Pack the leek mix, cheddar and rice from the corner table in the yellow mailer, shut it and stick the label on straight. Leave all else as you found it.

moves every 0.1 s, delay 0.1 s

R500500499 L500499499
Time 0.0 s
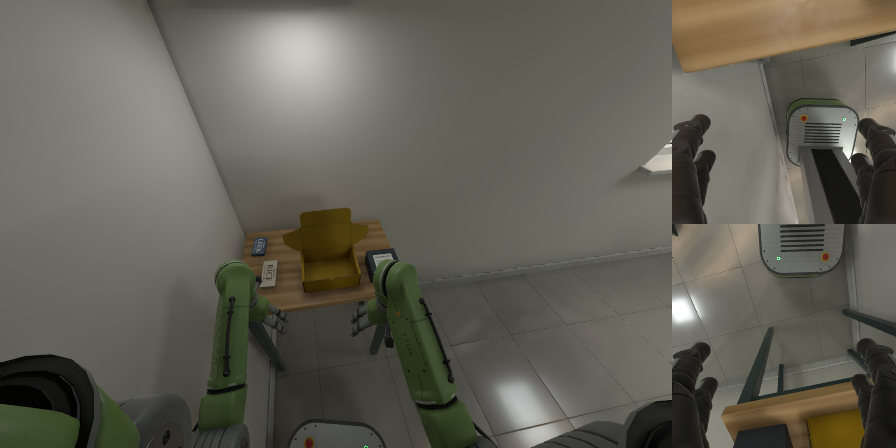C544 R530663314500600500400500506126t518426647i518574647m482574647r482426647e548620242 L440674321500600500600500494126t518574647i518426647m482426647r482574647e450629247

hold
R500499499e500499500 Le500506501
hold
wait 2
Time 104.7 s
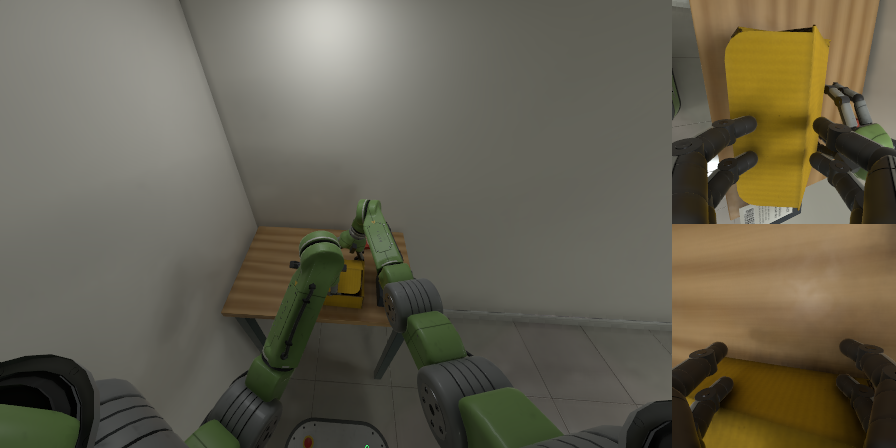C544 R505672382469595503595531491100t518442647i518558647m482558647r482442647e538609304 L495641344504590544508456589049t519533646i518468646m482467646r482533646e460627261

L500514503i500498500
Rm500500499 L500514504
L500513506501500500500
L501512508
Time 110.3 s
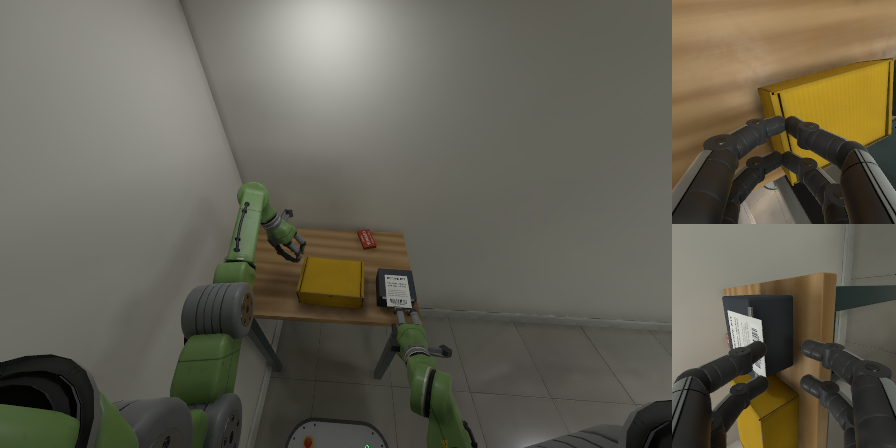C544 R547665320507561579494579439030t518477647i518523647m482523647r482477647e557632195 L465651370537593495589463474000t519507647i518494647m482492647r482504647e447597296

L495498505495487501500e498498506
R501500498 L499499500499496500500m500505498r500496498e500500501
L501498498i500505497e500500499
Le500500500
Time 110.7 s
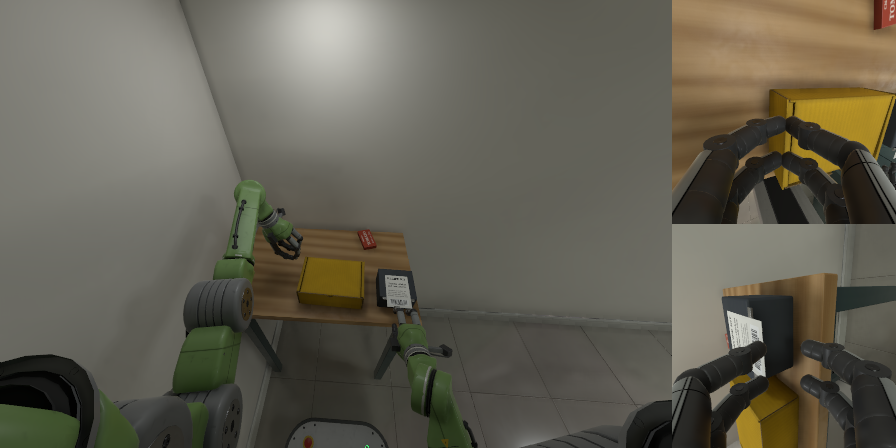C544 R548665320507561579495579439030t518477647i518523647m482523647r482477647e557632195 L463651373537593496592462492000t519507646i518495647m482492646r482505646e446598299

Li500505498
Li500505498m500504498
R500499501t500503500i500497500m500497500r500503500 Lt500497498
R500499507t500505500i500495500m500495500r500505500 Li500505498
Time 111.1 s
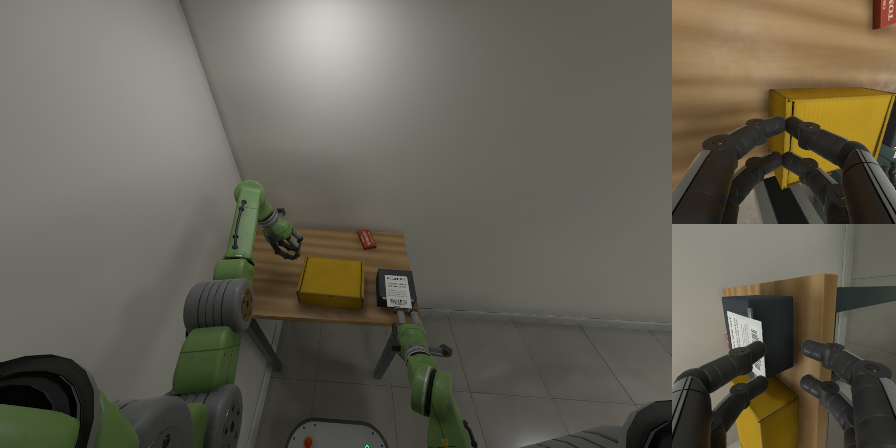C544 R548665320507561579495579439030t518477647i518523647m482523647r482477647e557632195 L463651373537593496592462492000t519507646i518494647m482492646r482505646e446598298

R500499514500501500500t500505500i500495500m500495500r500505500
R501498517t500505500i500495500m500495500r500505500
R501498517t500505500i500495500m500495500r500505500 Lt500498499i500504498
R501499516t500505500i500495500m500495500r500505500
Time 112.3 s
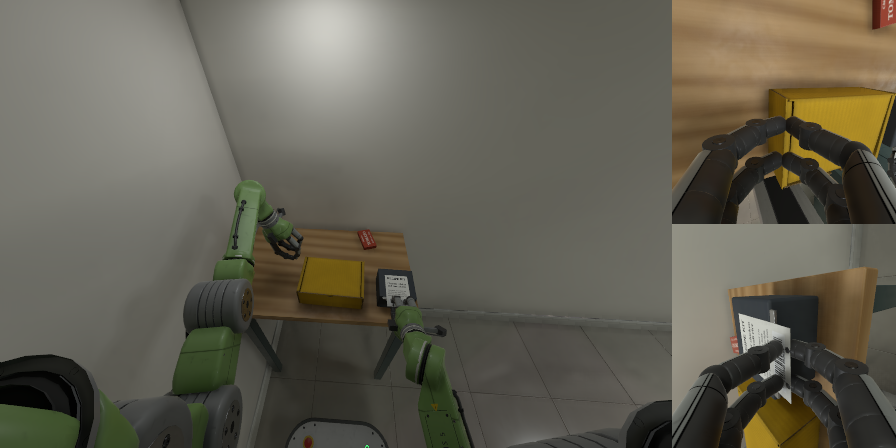C544 R548665332507561579494579439001t518492647i518509647m482509648r482491648e553637207 L463651373537593496592462492000t519508646i518495646m482492646r482505646e446598298

Rt500513494i500484492m500483491r500519490
Ri500486493m500484492r500518491
Rt500511495m500485493
R500502498499500500500
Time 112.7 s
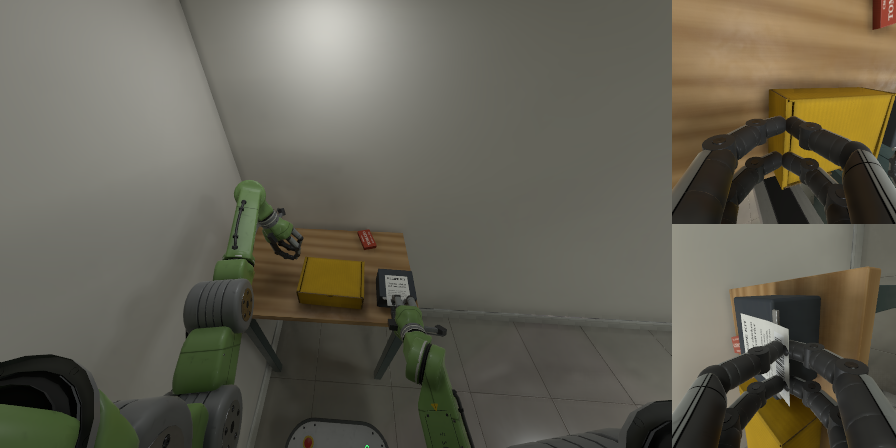C544 R548664332507561579494579439000t518493646i518507646m482506646r482493647e553637207 L463651373537593496592462492000t519508646i518495646m482492646r482505646e446598298

hold
R500500498
R500492500
R501482502e497504510
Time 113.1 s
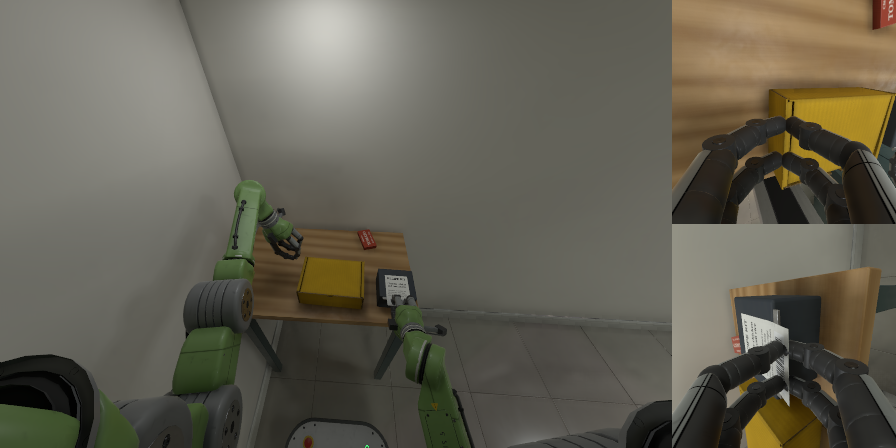C544 R548664332508561579495579439000t518493646i518506646m482506646r482493646e553637207 L463651373537593496592462492000t519508646i518495646m482492646r482505646e446598298

R501476503499499500500
R501472504499499500500
R501466507 Lm500503499
R500463509 L500500499
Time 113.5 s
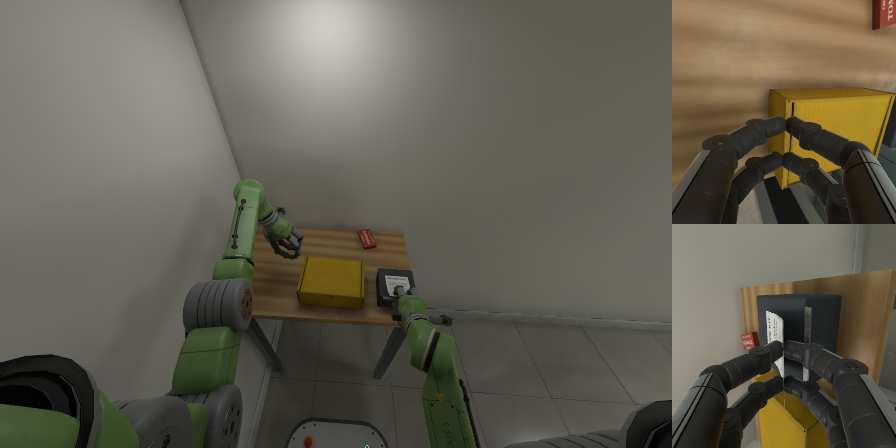C544 R549653334507562578495578438000t518494646i518506645m482505645r482494646e552638211 L463650373537593496592462492000t519508646i518495646m482492646r482505646e446598298

R495469509499500500500
R489478509 Lt500498499
R476487511498500500500
R463494512497500500500
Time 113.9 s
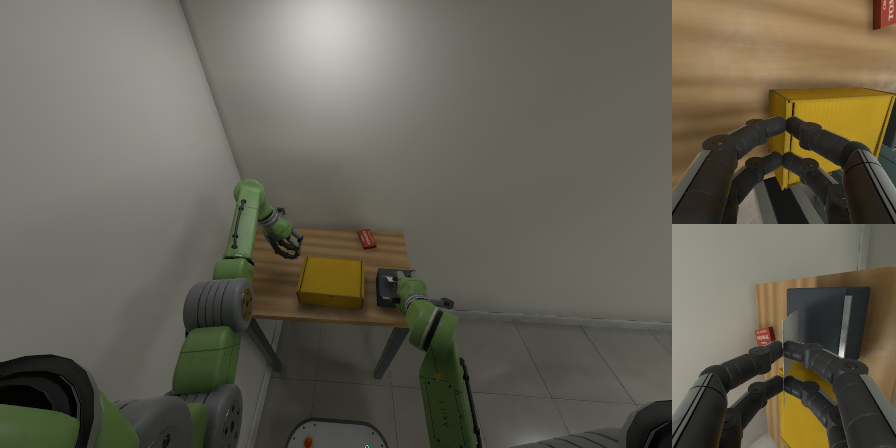C544 R546641338507563578495578437000t518494646i518505645m482505645r482494646e551638222 L463650373537593496592462492000t519508646i518495646m482492646r482505646e446598298

R454496514496501501500t500511495i500489495m500487494
R448497516495500501500
R445497517495500501500
R444497517495500501500
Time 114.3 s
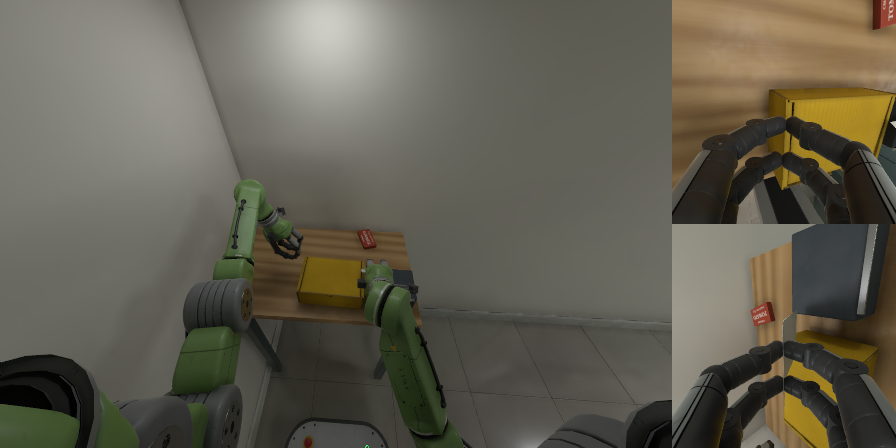C544 R524640345507568573494573432000t518494646i518506645m482505645r482494646e549638238 L463650373537593496592463492000t519508646i518495646m482492646r482505646e446598298

R445496516496500501500
R449496515496500501500
R459497511497499501500
R471498507498499501500
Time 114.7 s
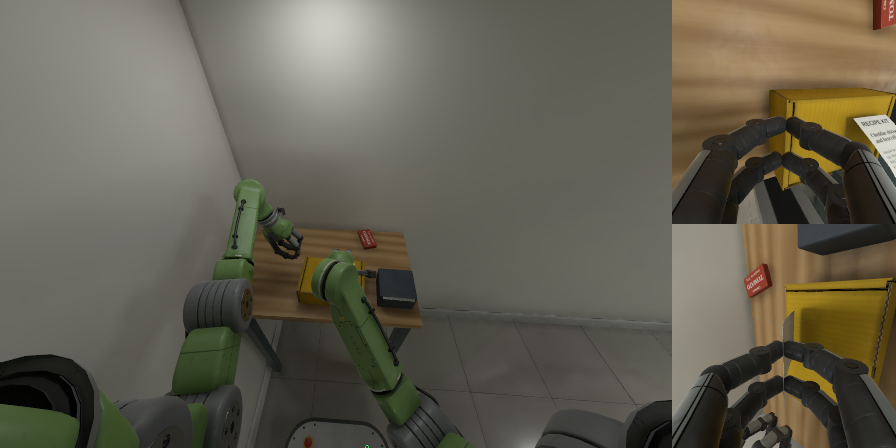C544 R501638352507573568493569428000t518494646i518506645m482505645r482494646e537634255 L463650372537593496592462492000t519508646i518495646m482492646r482505646e446598298

R487499503
R497499500
hold
R502499499
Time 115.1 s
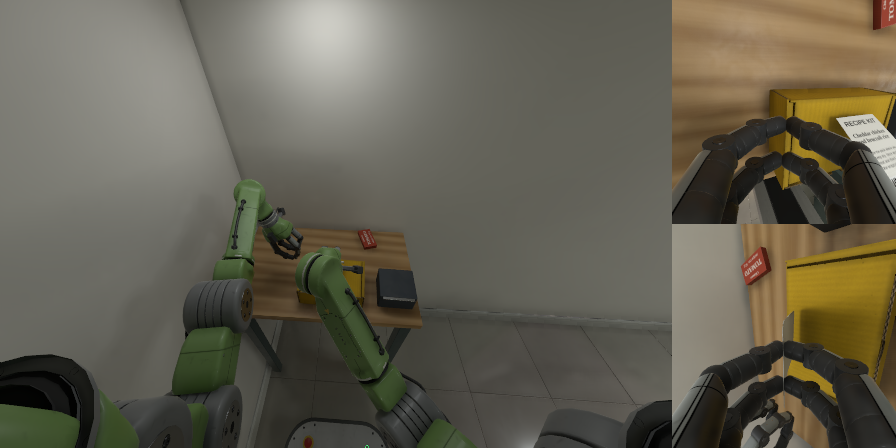C544 R495638354507574567493568427000t518494646i518506645m482505645r482494646e532632260 L463650372537593496592462492000t519508646i518495646m482492646r482505646e446598298

hold
Li500503499
hold
R502500500
hold
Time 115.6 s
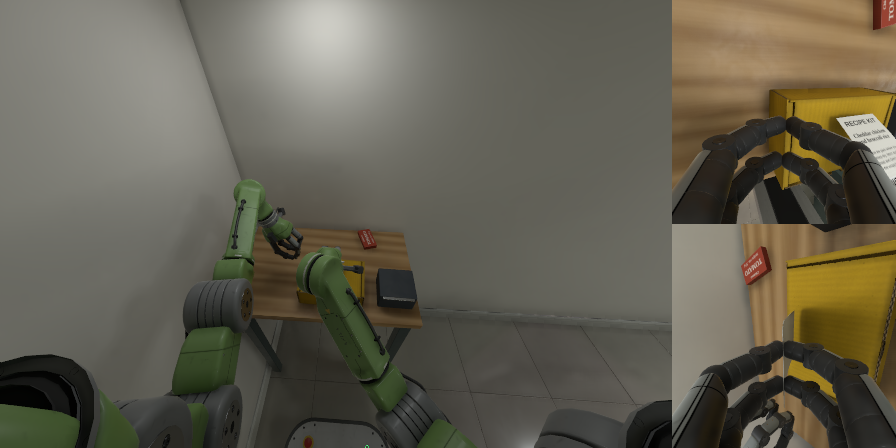C544 R496638354506574567493568427000t518494646i518506645m482505645r482494646e533632260 L463650373537593496592462492000t519508646i518495646m482492646r482505646e446598298

R501499499
Rt500511494i500489496m500488495r500517491
hold
R501504498500499500500 L508499497
R502513496500498500500 L520500495
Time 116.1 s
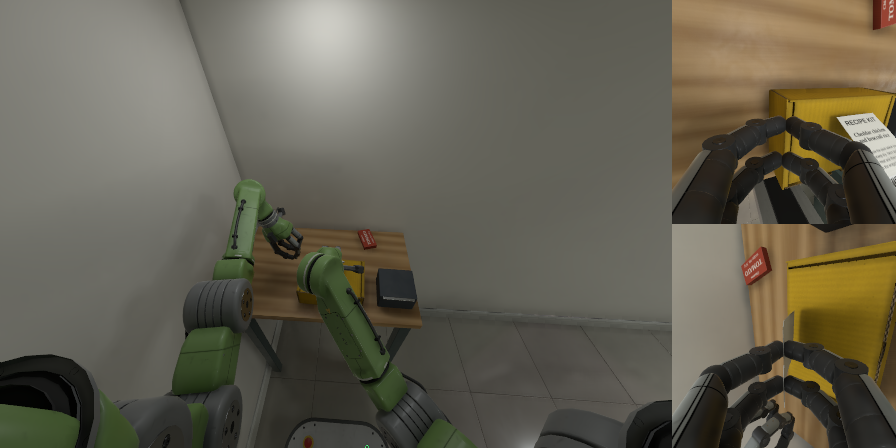C544 R496638354506574567493568427000t518495646i518506646m482505646r482494646e533632260 L463650373537593496592462492000t519508646i518495646m482492646r482505646e446598298

R502519494500498500500 L531501493
R502521493 L536502492
R501520492 L538502491
R500519491 L538502492501501500500
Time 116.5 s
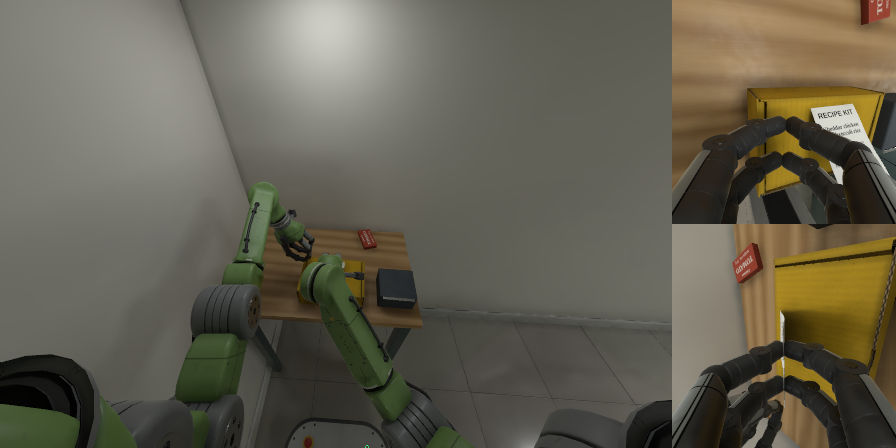C544 R496646353505574567495568426000t518495646i518506646m482505646r482494646e535635256 L475651370537593496592463492000t519508646i518495646m482492646r482505646e451599295

R500517491 L535504492
R500515491 L529506493i500504498
R500515491 L525511494
R499513492e503501496 L521515495e508512499
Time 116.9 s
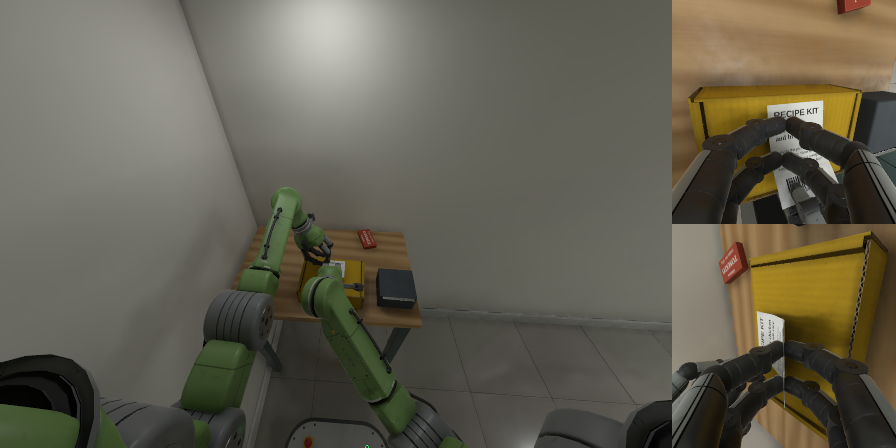C544 R496654349505574567495568427000t518495646i518506646m482505646r482494646e538638252 L490653367537593496592463491000t519508646i518495646m482492646r482505646e457601293

R500509495e502499497 L515516496e506513499
R500504497 L508514497
L504511498
L501511498
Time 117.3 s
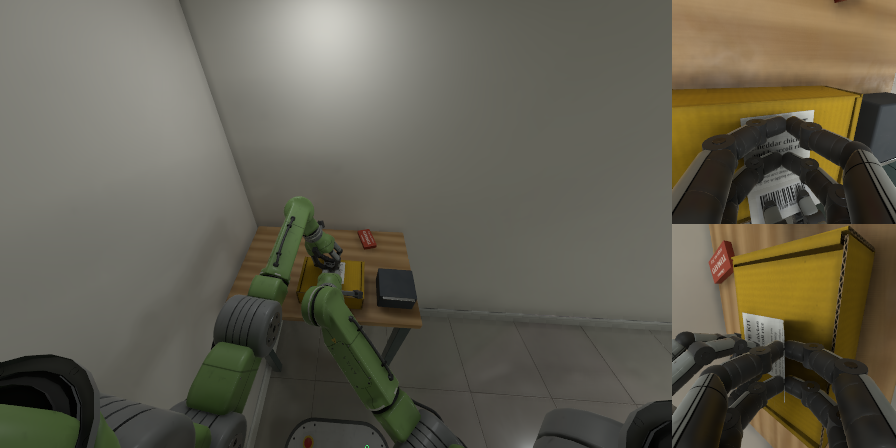C544 R496658347505574567495568426000t518495646i518506646m482505646r482494646e539638250 L496659366537593496592463491000t519508646i518495646m482492646r482505646e459605292

L500510498i500503499m500502499
hold
L501509498i500501500
Lr500495498
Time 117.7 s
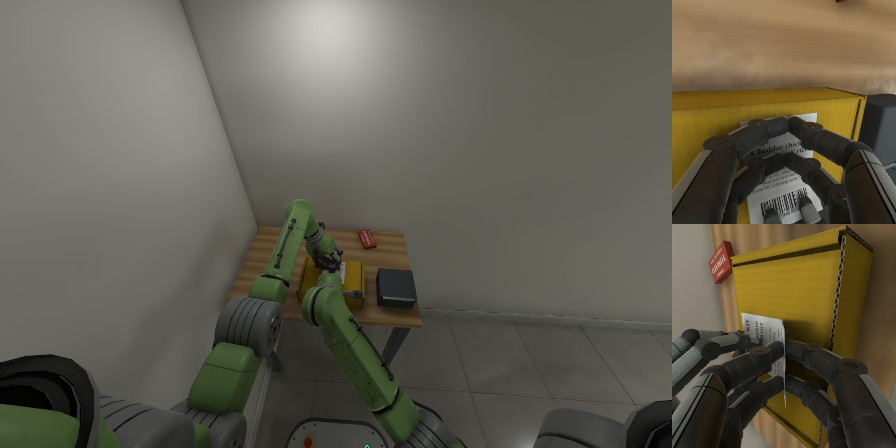C544 R496658348505574568495568427000t518495646i518506646m482505646r482494646e540638250 L497661367537593497592463491000t519509646i518497645m482495644r482507646e459606293

Lm500499501
Rt500506497i500494497m500494497r500509495 Lt500497498i500499500r500495498
R500497500t500499500i500499500m500499500r500501500
R500497501i500501500m500501500r500499500
R500497501t500499500i500502500m500502500r500498500 Lt500497499i500499501r500495498
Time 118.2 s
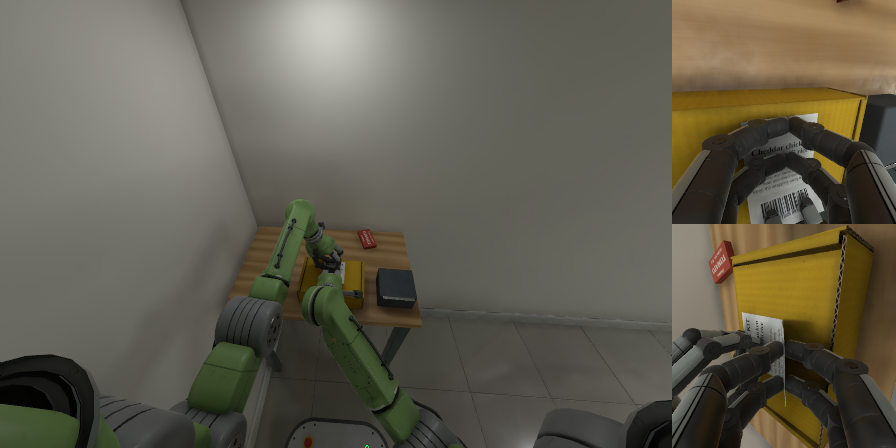C544 R496658348505574567495568427000t518493646i518507646m482506646r482493647e540638251 L497661367537593497592463491000t518509646i518497644m482496643r482507646e459606293

R500497501t500498500i500502500m500503500 Lt500498499m500498501
R501497502t500497500i500503500m500503500r500497500 Lr500496498
Rt500492500i500509500m500510500r500491500
R501498501t500491500i500510500m500513499r500490500 Lm500498502
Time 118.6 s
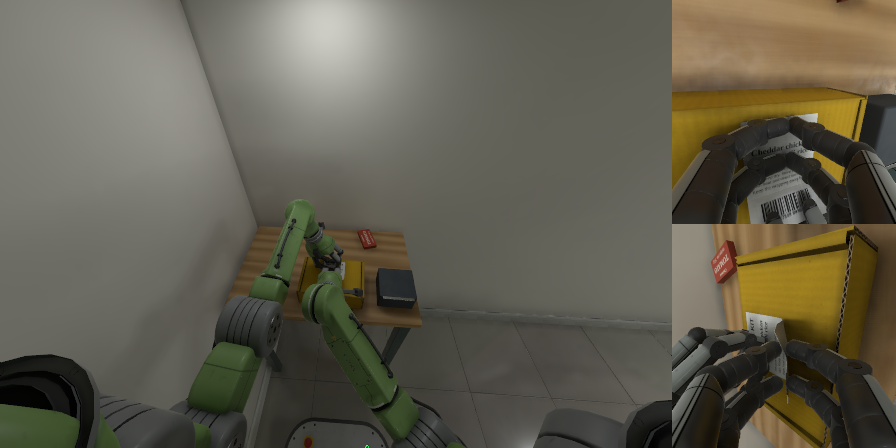C544 R496657349505574568495568427004t518490646i518510646m482510647r482490646e539638251 L497661367537593497592463491000t518510645i518497644m482496643r482508646e459606293

R500499499t500492500m500512499 Li500498501
R500499494m500508499
R500499489i500501500
R499498487 Lt500498499m500497502
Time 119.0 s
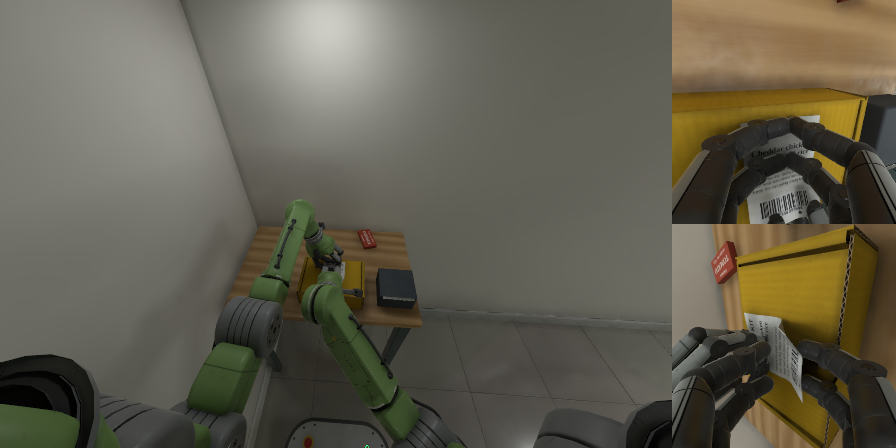C544 R496657348505573568495568427023t518481646i518520647m482522647r482482646e539638251 L497661367537593497592462491000t518510646i518498643m482496643r482508646e459606293

R498498486m500502499
R498498486i500499500m500500499
R499498490m500496500 Lr500496498
R500499494 Lm500496502
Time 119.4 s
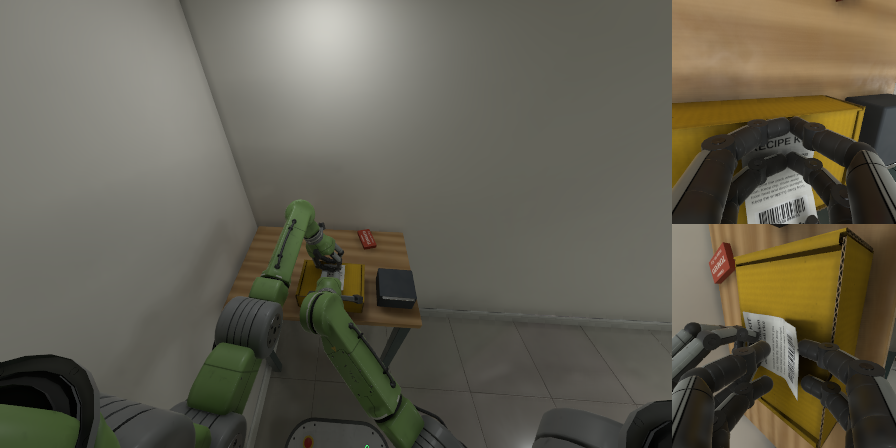C544 R495657344505573568495568427023t518481646i518520648m482523646r482481646e541638248 L497662367538593497592462491000t518510645i518498643m482497643r482509646e459606293

R500499496
Ri500499498 Li500497502
Lt500498499
R500500499500500499500
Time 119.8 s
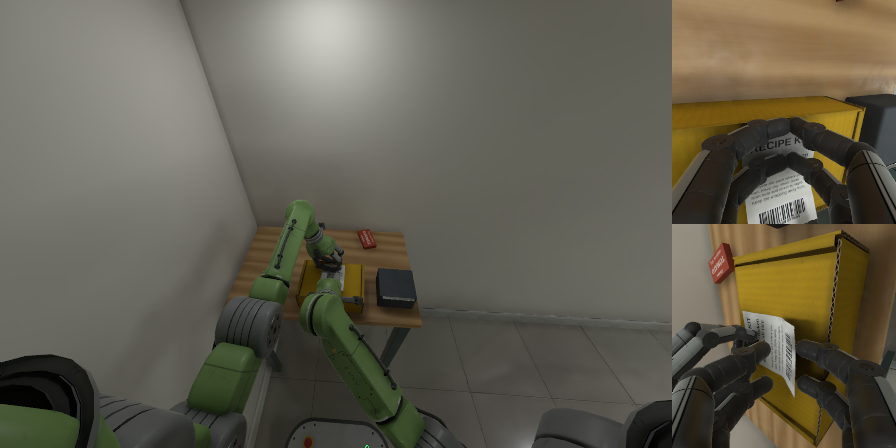C544 R495656343505573568495568427021t518481646i518518646m482520646r482481646e541638248 L497662367538593497592462491000t518510645i518498643m482497642r482509646e459606293

Ri500501500
R500500500
hold
hold
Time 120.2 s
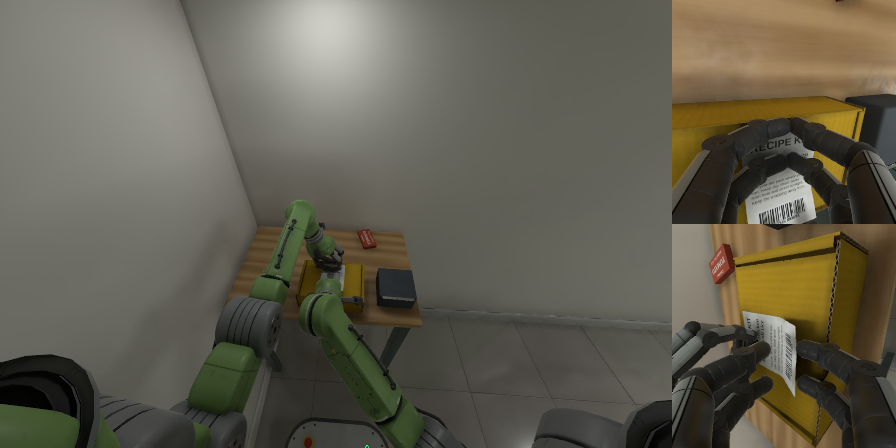C544 R495657343505573568495568427022t518481646i518519646m482520646r482481646e541638248 L497662367538593497592462491000t518511645i518498643m482497642r482509646e459606293

hold
Lm500495502
hold
hold
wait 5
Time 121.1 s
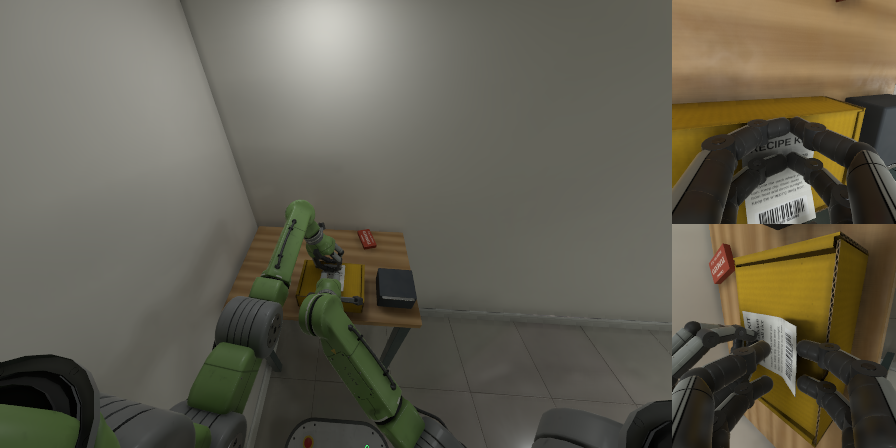C544 R495656343505573568495568427022t518481646i518519646m482520646r482481646e541638248 L497662367538593497592462491000t518511645i518498643m482496642r482509646e459606293

hold
hold
hold
hold
hold
Li500496502
hold
hold
Lt500499499
hold
hold
hold
Lt500498500
Li500497502
hold
hold
Lt500498499
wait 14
R498501488500501500500 L499506498
R496502475500502500500 L499505498
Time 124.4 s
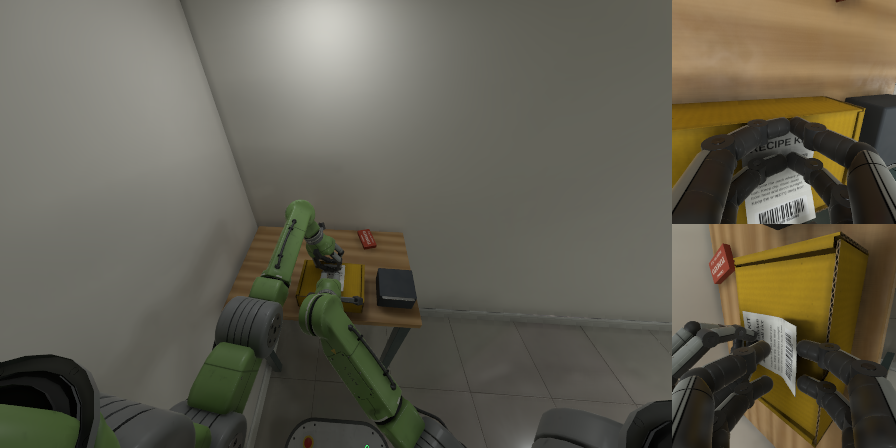C544 R495657343505573568495568427022t518481646i518519646m482520646r482481646e541638248 L497662367538593497592462491000t518511645i518498643m482496642r482509646e459606293

R495503470500502500500
R495504470500502500500 L499504498
R496508478500502500500 L499503498
R498514488
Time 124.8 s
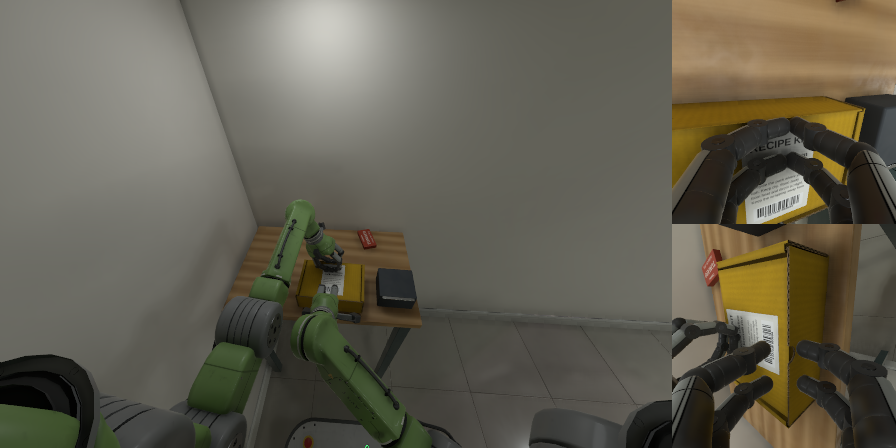C544 R493658331507573568493568427022t518481646i518519646m482520646r482481646e545639243 L497662367538593497592462491000t518511645i518498643m482496642r482509646e459606293

R500522496 L499503498
R500527499 L499502496m500497502
R500523503 L498502488t500498499
R501515506 L498502479i500498501
